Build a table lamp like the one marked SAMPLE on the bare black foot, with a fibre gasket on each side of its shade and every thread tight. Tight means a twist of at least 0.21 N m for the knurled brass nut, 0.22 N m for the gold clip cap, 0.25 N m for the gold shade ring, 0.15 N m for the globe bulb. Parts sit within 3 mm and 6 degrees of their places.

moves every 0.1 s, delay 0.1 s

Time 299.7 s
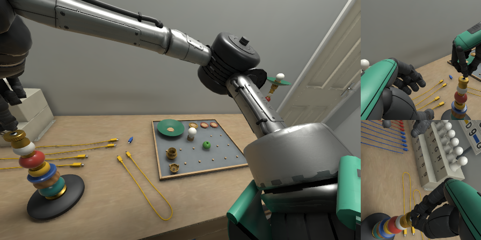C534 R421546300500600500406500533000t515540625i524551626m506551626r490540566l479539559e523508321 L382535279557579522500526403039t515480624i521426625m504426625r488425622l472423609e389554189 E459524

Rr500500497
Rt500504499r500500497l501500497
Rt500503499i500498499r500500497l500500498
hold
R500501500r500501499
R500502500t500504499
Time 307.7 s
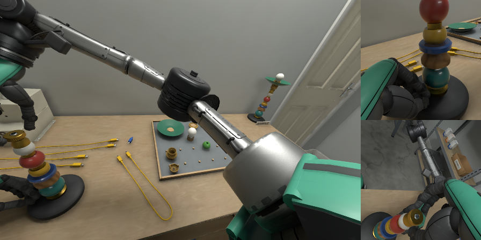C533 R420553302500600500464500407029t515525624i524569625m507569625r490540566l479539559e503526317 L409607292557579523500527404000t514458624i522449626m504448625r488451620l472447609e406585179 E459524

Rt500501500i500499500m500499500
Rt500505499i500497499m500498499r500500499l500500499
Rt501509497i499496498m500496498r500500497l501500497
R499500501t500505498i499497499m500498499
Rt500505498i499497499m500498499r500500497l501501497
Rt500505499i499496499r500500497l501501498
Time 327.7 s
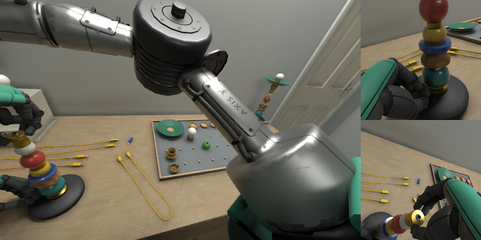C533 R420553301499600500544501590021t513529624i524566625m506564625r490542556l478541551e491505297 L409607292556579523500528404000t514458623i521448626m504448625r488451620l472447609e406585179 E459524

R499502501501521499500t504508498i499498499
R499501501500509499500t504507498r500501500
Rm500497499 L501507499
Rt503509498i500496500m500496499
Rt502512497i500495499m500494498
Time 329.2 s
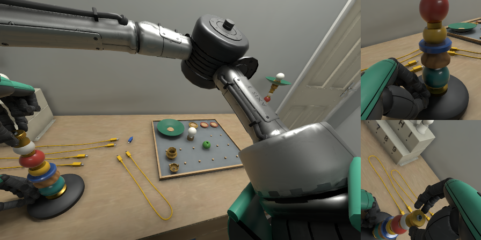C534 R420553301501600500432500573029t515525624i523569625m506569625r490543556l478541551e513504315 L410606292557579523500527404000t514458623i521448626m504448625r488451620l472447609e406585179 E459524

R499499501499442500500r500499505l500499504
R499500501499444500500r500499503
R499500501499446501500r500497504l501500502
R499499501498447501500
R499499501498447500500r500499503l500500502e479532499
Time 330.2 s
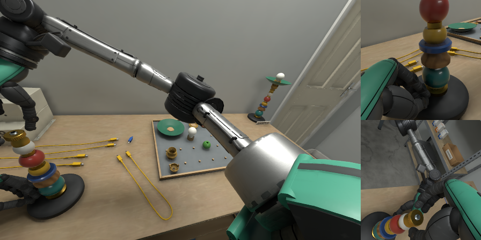C534 R420553301499600500456500410032t514523624i523570625m506570625r490540566l478540558e507529320 L410606292557579523500527404000t514458623i521448626m504448625r488451620l472447609e406585179 E459524

hold
R499501500500499499500l501499501
R499501500
R499500500500500500500
R500500501
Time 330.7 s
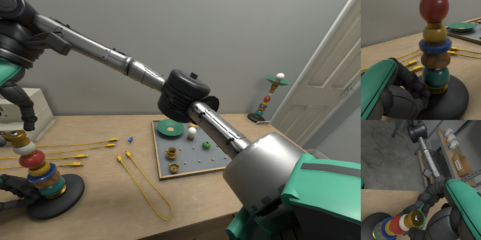C534 R420553301500600500464500407032t514523624i523570625m506570625r490541566l479539560e504527317 L410606292557579523500527404000t514458623i521448626m504448625r488451620l472447609e406585179 E459524

hold
Rt501502500i500498500m500498500
Rt501505500i500496500m500495500
R500501501i501496500
Rt500504500i500496500m500496500
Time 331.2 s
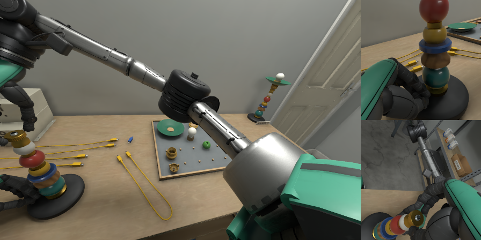C534 R420553301500600500464500407027t515526624i523568625m506567625r490541566l479539560e504528317 L410606292557579523500527404000t514458623i521448626m504448625r488451620l472447609e406585179 E459524

Rt500503499i500499499m500499499r500500499l500500499
Rt500507498i499497499m500497498r500500497l500500498
Rt501513497i499495499m500495498l501500497
Rt501512497i499494499r500500497
Rt501512497i499493499m500494499r500500497l501501497
R499500500t501512497m500493498r500500497
Rr500500497l500500498
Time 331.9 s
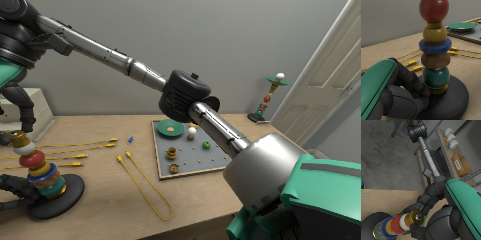C534 R420553301500600500464500407021t515529624i523566625m506565625r490540562l479539556e504528318 L410606292557579523500527404000t514458623i521448626m504448625r488451620l472447609e406585179 E459524

R499500500500501499500m500494498r500500497l500500498
R499500500500508499500t501511497i500494498m500495498l500500498
R499500501500518500500t500510497i500495498r500501497l500501498
R500501501500535500500t501509498i500496499m500496499l500501498e531497517
R500501501501551500500
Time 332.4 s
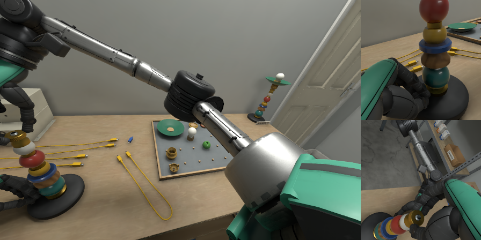C534 R420553301501600500440501420021t515528624i524565625m506564625r490541558l479540552e511527321 L410607292557579523500527404000t514458623i521448626m504448625r488451620l472447609e406585179 E459524

R500501501501556500500t501511498r499501499l500501499
R500502501500554501500t501510498e530477507
R499502501500553501500 L501508499
R500502501500553500500t502508498i499496499m500496499r500501499
R499503501500554500500t502506498i499497499m500497499
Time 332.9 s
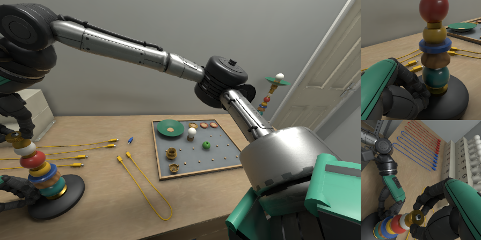C533 R420553301500600500400500497021t514529624i524565625m506565625r490542557l478541551e524519325 L409607292556579523500527404000t514458623i521448626m504448625r488451620l472447609e406585179 E459524

R499503501500557500500t502505499r500501500
R499503501501560500500r500500501l500500501e471471477
R499502501501561499500t502508498i499496499m500496499
R499502501501561499500t502511497i499495499m500496498
R499502501501561499500r500501499l500500499e454491465
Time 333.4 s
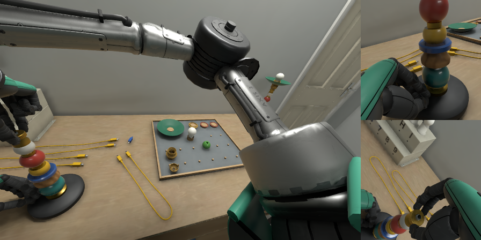C533 R420553301500600499449500586022t515528624i524565625m506564625r490542557l478541552e514505316 L409606292556579523500527404000t514458623i521448626m504448625r488451620l472447609e406585179 E459524

R499502501501561499500t501512497m500496499e454497462 L501507499
R499501500500561499500t502513497
R499501500500555499500e461511465
R499502500500540498500t503512497 L501508500
R500502500500524498500t503511497
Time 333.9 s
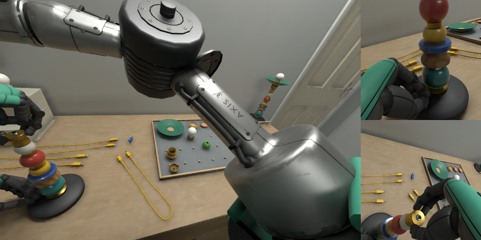C534 R420553301499600500548500587021t514528624i524564625m506564625r490543556l478541551e492505298 L410606292557579523500527404000t514458623i521448626m504448625r488451620l472447609e406585179 E459524

R500502500499511499500t503510498i499497499 L501507499
Rm500496499
Rt503509498
Rm500497499
R500502501499496499500t502506499i500498500m500498499
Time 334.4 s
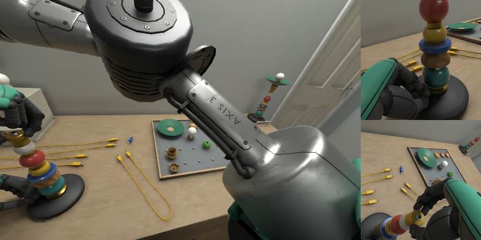C534 R420553301500600500561500579021t515528624i523565625m506564625r490543556l478541551e488504292 L410606292557579523500527404000t514458623i521448626m504448625r488451620l472447609e406585179 E459524

R500502501499488499500t500501500i500499500m500499500e507500510
R500501501499476500500t499499500i500501500m500501500e513502521
R499501502499459500500t499499500i500502500m500502500e526494528
R499501502499445500500t499498500i500502500m500503500
R500500500499440500500t499498500i500503500m500503500
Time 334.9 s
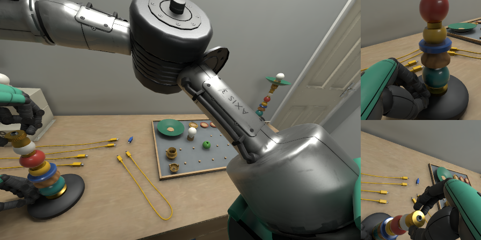C534 R420553301500600500519500598026t515525625i524566625m506565625r490543556l478541551e494503299 L410606292557579523500527404000t514458623i521448626m504448625r488451620l472447609e406585179 E459524

R501500500499440500500t499498499i500503500m500504500
R500500500499440500500
R500500500499439500500t500499500i500502500m500503500r500498503l501499504e542516531
R500500500499439500500r500499503l501499503
R499499500499440500500r500498506l501498506
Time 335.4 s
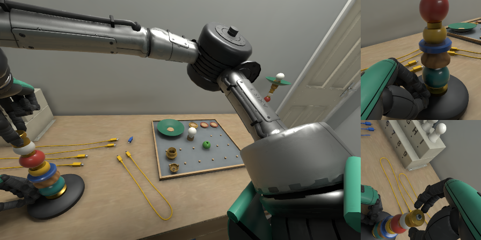C534 R420553301501600500421500561032t515523624i524570625m506570625r490542558l478541553e516506318 L410606292557579523500527404000t514458623i521448626m504448625r488451620l472447609e406585179 E459524

R499500500498443500500l500500503e518528516
R499499501498446500500r500500504l500500503
R499498501498447501500r500500502l500500502
R499499501498447501500r500500502l501499503e479535501
R498500501498444500500l501500501
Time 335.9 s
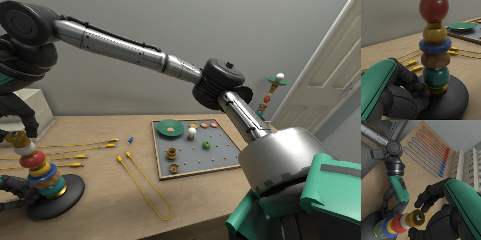C533 R420553301501600501410501456033t515523624i524570625m506571625r490541564l478539559e520524325 L409607292556579523500527404000t514458623i521448626m504448625r488451620l472447609e406585179 E459524

R498501501498442500500r500500502l501500501
R499500500498451501500r500499501
R500500500499466500500e472497484
R500500500500482499500
R499499500500493499500
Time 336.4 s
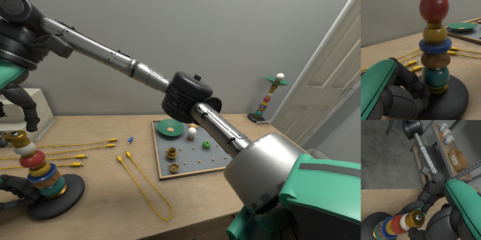C534 R420553301500600500461500408033t515523624i524570625m506571625r490540566l479539559e506529319 L410607292557579523500527404000t514458623i521448626m504448625r488451620l472447609e406585179 E459524

hold
hold
Rt500501500i500499500m500499500
R499501500499502501500t500505500i500495500m500495500
R499501500499509501500
R500501501500519500500t500505500i500495500m500495500
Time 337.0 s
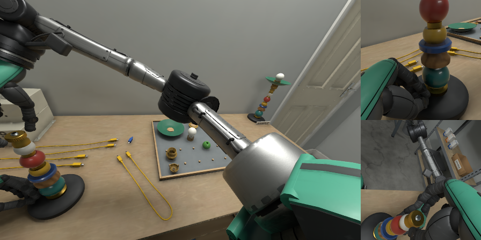C533 R420553301500600500462499408028t515525624i524568625m506568625r490540566l479539559e505528319 L410607292557579523500527404000t514458623i521448626m504448625r488451620l472447609e406585179 E459524

R500500501501537499500t501502500i500500499m500500499e532495517
R500501500500552499500t501506498i500499499m500499499r500500499l500500499
R500501500500556500500t502511497i499496499m500496498r500500497l500500497e538482513
R499500500500554501500t501512496i499494499m500495498
R499500500500542501500t502512497i499493499m500494498r500500497l501500497
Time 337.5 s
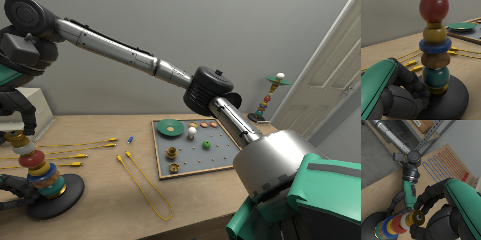C534 R420553301501600500412501453022t515529624i524566625m506566625r490540565l479539558e519524325 L409606291557579523500527404000t514458623i521448626m504448625r488451620l472447609e406585179 E459524

R499500500500528501500m499494498r500500497l501501498
R499500501500521500500l501501498 L501508499t501497499
R499500501500519500500r500500497l500500498e502487497
R499500501500518500500l500500498
R499500501500517500500r500501497l500500498
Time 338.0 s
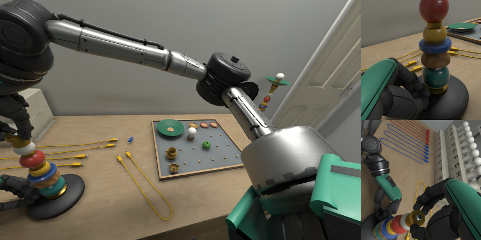C533 R420553301500600500400500510021t514529624i524564625m506565624r490540560l479540554e524515324 L409607292557579523500527404000t514458623i521448626m504448625r488451620l472447609e406585179 E459524

R499501501500519500500
R499501500501533499500l500501498
R499501500500550499500e476474481
R499501501500559500500t501512497r499501499
R499501501501561499500
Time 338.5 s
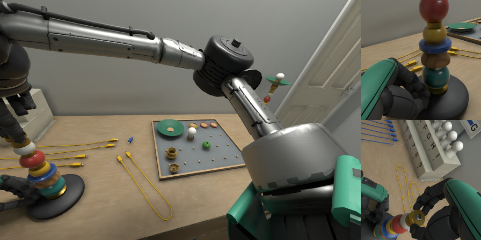C534 R420553301500600499418500558021t514529624i524564625m506564624r490541557l479541552e519508320 L409607292556579523500527404000t514458623i521449626m504448625r488451620l472447609e406585179 E459524

R499501501501561499500e455488466
R499501501501560499500r500501499l500501500
R499501501500560499500e456501462
R499501501500559499500
R500501500500546499500t502511497i499496498m500496499r500501499
